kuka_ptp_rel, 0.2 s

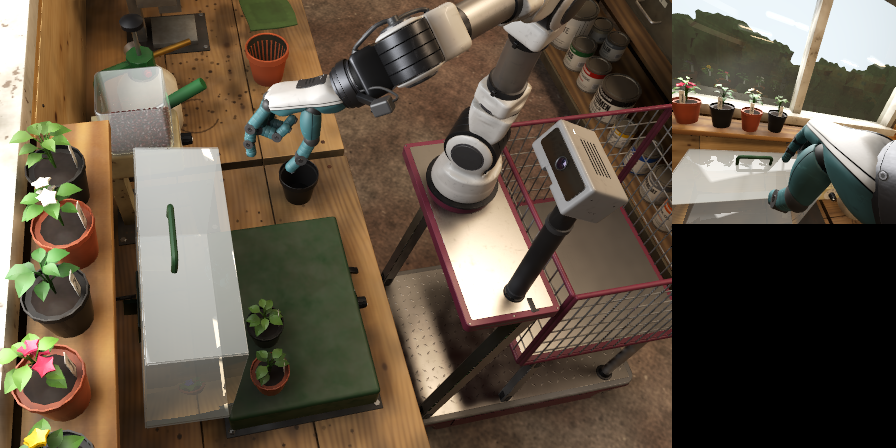R joints 41 -6 72 86 -32 52 74, 768 164 1387, 37 25 -89, 87 -42 25, 27, tips 15 17 124, 15 76 125, 6 44 74, -10 40 66. Camera 847 736 2080, -17 -53 -83, -98 21 7

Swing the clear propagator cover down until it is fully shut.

PTP_REL {A1 -9.92, A2 12.48, A3 2.06, A4 -3.10, A5 -17.86, A6 6.40, A7 3.42}
GRIP(27.9)
